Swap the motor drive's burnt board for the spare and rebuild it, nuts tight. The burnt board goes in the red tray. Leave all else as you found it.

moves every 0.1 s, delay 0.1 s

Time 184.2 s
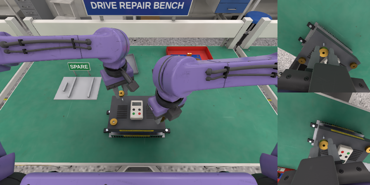C556 R517599294500600500410500455023e601544293 L481599319500600500589500545023e401537294 E500556

R500508500 L501507500
R500515500 L501515500
R500521500 L500521500
R500522501501500501500 L500522500
R500519500 L500519500e499511505
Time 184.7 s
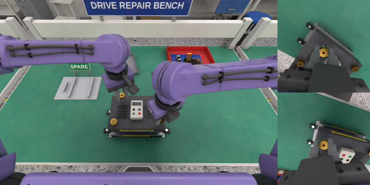C556 R517604294500600500410500456023e601547294 L481604319500600500589500545023e402539295 E500556

R500515500 L500515500
R500510500 L500509499
R500505500
hold
hold
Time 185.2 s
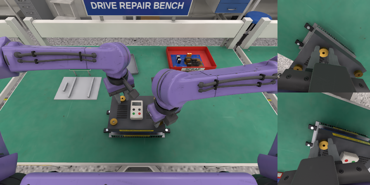C556 R517608295500600501410500456023e601549295 L481608319500600500590500545023e401542296 E500556

R500501500500513500500 L500501501500513500500
R500501500500527500500e499493498 L500501501500528500500e498512503
R500501500500547500500 L500501501500547500500
R500501500500561500500 L500502501500561500500e496524507
R500501500500571500500e496475492 L501502501500570500500e496527507
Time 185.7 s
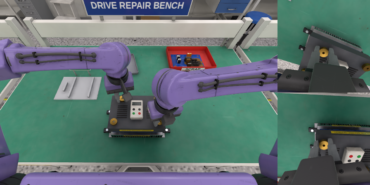C556 R517608295500600501400500496023e601545294 L481608319500600500600500504023e401546297 E500556

R500501500500575500500 L501502501500575500500
R500501500499576500500 L501502501500576500500e498530507
R500501500500576500500 L501502500500577500500
R500501500500576500500e492471487 L501502500500577500500e500531506
R500501500500576501500 L501502500500577500500
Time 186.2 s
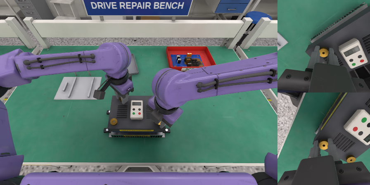C556 R517608295500600500447500585023e599533289 L481608319500600500554500416023e400556300 E500556

R500501501500576501500e490472485 L501502500500577500500e502531505
R500501501500576500500 L501502500500577500500
R500501501500576500500e486470483 L501502500500577500500e504531504
R500501501500576500500 L501502500499577500500e504532503
R500501501500576500500 L501502499499577500500
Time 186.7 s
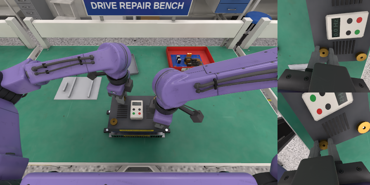C556 R517608295500600500538500592023e595523284 L481608320500600501462500408023e400565301 E500556

R500501501500576500500e479468476 L501502499499577500500e507531502
R500501501500576500500 L501502499499577500500
R500501501500577500500e474469473 L501502499499577500500
R501501501500577500500e475474475 L501502499500577500500e505519500
R501501501500575500500e483483483 L501502499500575500500e503512500
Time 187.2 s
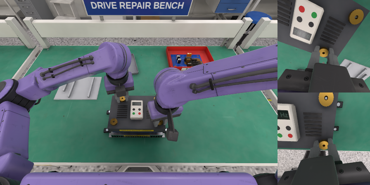C556 R517608294500600500600500500023e585509272 L481608319500600501400500499023e403578302 E500556

R501501501500565500500e488490489 L500502499500566500500e501505500
R501501501500551500500e495496496 L500502499499552500500
R501501501500521499500e505505507 L500501499499522500500
R500501501500491499511 L500501500499492500511
R500501501500461499500e520521522 L500501500499462500500
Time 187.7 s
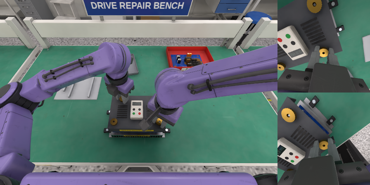C556 R517608294500600500585500447034e584508271 L481608319500600501415500553029e403579302 E500556

R500500500500441500500 L500501500500442500500
R500499500500430500500e525531526 L500500500500431500500e493471499
R500499500500426500500 L500499500500426500500
R500500500500425500500e521533525 L500499500500425500500e495471498
R500500500500424500500 L500500500500424500500
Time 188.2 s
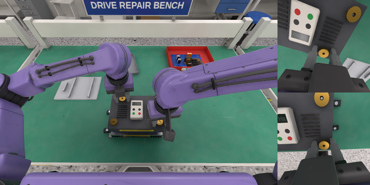C556 R517608294500600500594500535034e592519281 L481608319500600500406500466034e401568301 E500556

R500500500500424501500 L500500500500424500500e497473497
R500500500500424500500 L500500500500424500500
R500500500500424500500e512532517 L500499500500424500500e498475496
R500500500500424500500 L500499500500424499500
R500501501500424500500e510532515 L500500500500424499500e500475495
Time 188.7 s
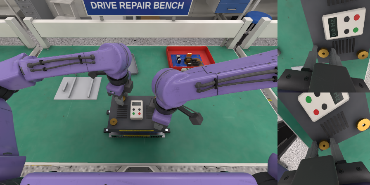C556 R517608294500600500515500599034e598532288 L481608319500600500485500401034e400557300 E500556

R500501501500425500500 L500500500500424500500
R500500500500425500500e507531513 L500500500500424500500e502474495
R500500500500424501500 L500499500500424500500
R500500500500424501500 L500500500500424500500e503474493
R500500500500424500500 L500500500500424500500e504475493
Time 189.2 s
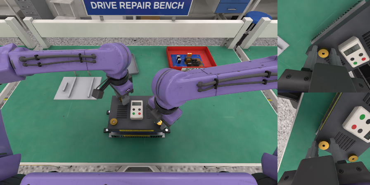C556 R517608294500600500421500561034e601544293 L481608319500600500579500439034e401546297 E500556

R500500500501424500500 L500500500500424500500
R500500500501426500500e501529508 L500499500500426500500e506473491
R500500500500435500500 L500499500500435500500
R500500499500449500500 L500499500500449500500
R500500500500479500500 L500500500501479500500e501493497
